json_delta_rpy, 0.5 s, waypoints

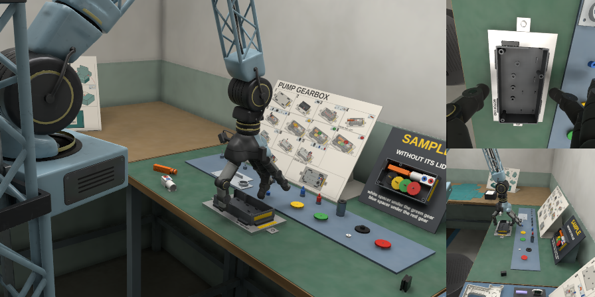R 560 -147 51, 2 -1 -100, 96 -28 2, 103, tips 0 -66 176, 30 118 162, 0 60 178, -30 122 159. Camera -465 -759 579, 79 53 -32, 57 -82 5

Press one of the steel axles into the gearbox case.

{"arm": {"position": {"x": 0.1, "y": -0.4, "z": 10.2}, "rotation": {"roll": 0.1, "pitch": 0.7, "yaw": 0.0}, "grip": 0.66, "thumb": {"thumb_x": 0.0, "thumb_y": 3.3, "thumb_z": -0.1}, "index": {"index_x": 0.0, "index_y": 6.0, "index_z": -6.0}, "middle": {"middle_x": 0.0, "middle_y": 0.4, "middle_z": 0.0}, "ring": {"ring_x": 0.0, "ring_y": 2.6, "ring_z": -2.7}}}
